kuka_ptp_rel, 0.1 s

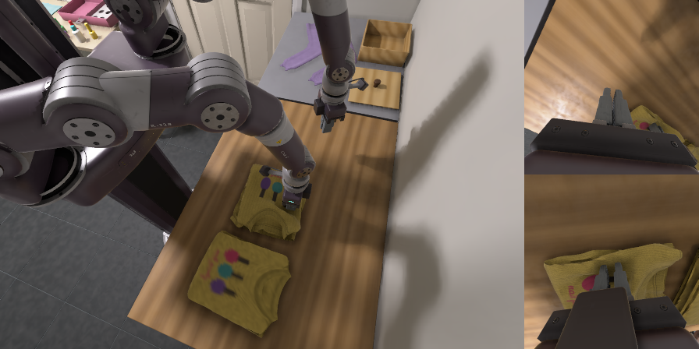R joints -31 86 -1 72 -8 26 33, 453 27 24, -1 -8 -100, 9 -99 8, 13. L joints 10 73 -11 98 0 20 -161, 493 269 122, 1 0 -100, 50 -87 0, 7. Torso joints 871. Base. Camera 505 -254 728, -22 44 -87, 94 33 -7

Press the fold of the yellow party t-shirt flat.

R: PTP_REL {A1 0.06, A2 -0.06, A3 0.02, A4 0.06, A5 0.01, A6 0.00, A7 -0.05}
R: GRIP(13.6)
L: GRIP(8.7)
